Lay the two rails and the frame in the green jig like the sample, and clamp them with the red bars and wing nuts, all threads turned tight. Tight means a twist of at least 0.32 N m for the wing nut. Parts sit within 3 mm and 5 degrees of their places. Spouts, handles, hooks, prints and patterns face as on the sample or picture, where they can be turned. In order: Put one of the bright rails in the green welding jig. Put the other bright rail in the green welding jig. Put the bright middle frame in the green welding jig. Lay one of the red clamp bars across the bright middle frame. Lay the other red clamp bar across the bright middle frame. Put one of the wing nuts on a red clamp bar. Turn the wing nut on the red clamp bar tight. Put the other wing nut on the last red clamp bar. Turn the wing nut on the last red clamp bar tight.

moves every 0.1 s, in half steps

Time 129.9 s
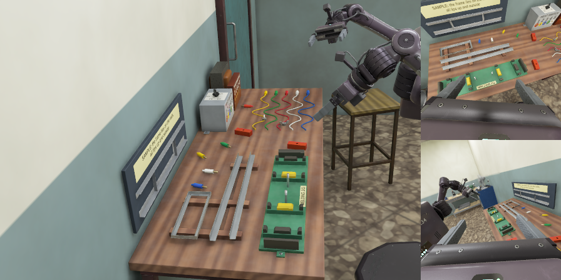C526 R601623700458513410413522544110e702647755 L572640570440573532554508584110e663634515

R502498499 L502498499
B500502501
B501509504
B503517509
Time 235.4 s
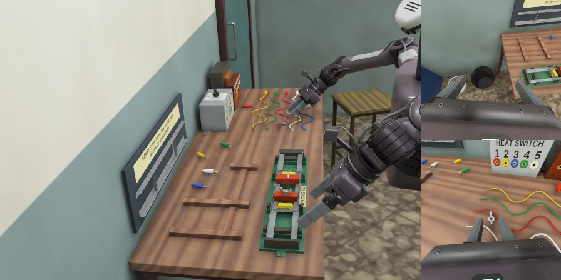C526 R569700713423562488485500599033e664628658 L538640449435573520537508593110e638633412

R501504497
hold
hold
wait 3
R500496496
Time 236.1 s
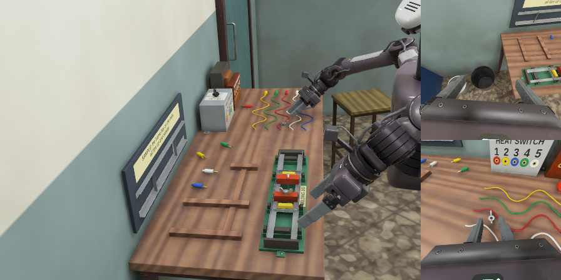C526 R569701713423562488485500599033e663628658 L538640449435573520537508593110e638633412

hold
hold
hold
R497500497
R489504496
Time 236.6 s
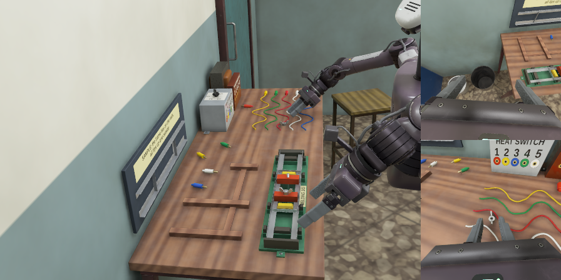C526 R568701713423562488485500599033e663628658 L539640449435573520537508593110e638633412

R482510495
R476514495
R477518497502500499500
R480518496e479512503
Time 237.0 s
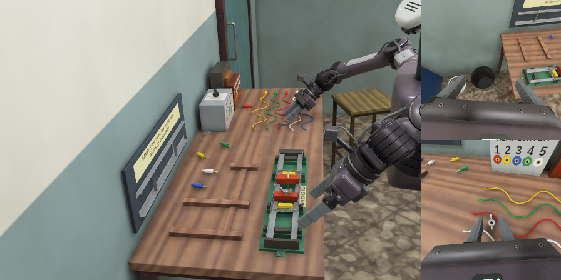C526 R564705712423563488485500599033e659628659 L538640449435573520537508593110e638633412

R487516495
R491518495
R492512497
R497512497500502500467
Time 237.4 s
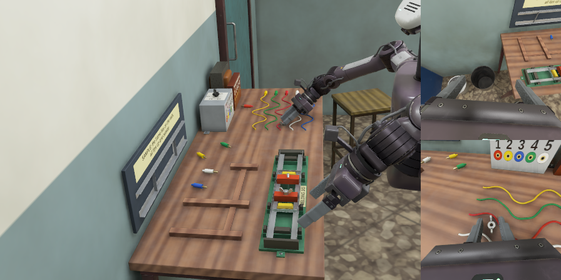C526 R561709712423563489485500599033e656630659 L538640449435573520537508593110e638634412

R497508499
R499504498500500500500
hold
hold
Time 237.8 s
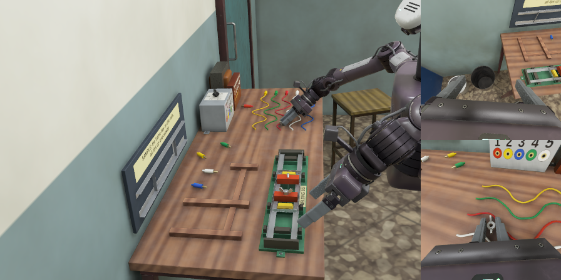C526 R560711712423563489486500599017e655631659 L538640449435573520537508593110e638634412

hold
hold
hold
R501490497
R501482497
